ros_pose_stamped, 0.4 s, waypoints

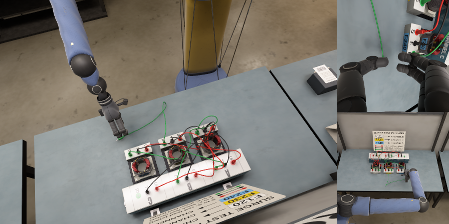R 749 -633 79, 42 17 -89, 88 16 45, 20, tips 0 -22 158, 15 21 160, -15 20 160. Base. Camera 1163 -426 992, -46 2 -89, 14 99 -5
pose: {position: {x: 0.7495, y: -0.6332, z: 0.0785}, orientation: {x: 0.614, y: 0.754, z: 0.205, w: 0.111}}
gripper: {position: 0.0198}
thumb: {thumb_x: 0.0000, thumb_y: -0.0217, thumb_z: 0.1583}
index: {index_x: 0.0152, index_y: 0.0208, index_z: 0.1602}
middle: {middle_x: -0.0152, middle_y: 0.0204, middle_z: 0.1603}
base: {forward: 0.0000, left: 0.0000, turn_left: 0.000}

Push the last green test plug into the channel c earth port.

pose: {position: {x: 0.7542, y: -0.6526, z: 0.0338}, orientation: {x: 0.510, y: 0.858, z: 0.008, w: 0.051}}
gripper: {position: 0.0203}
index: {index_x: 0.0152, index_y: 0.0216, index_z: 0.1598}
middle: {middle_x: -0.0152, middle_y: 0.0210, middle_z: 0.1602}
base: {forward: -0.0001, left: -0.0001, turn_left: -0.001}
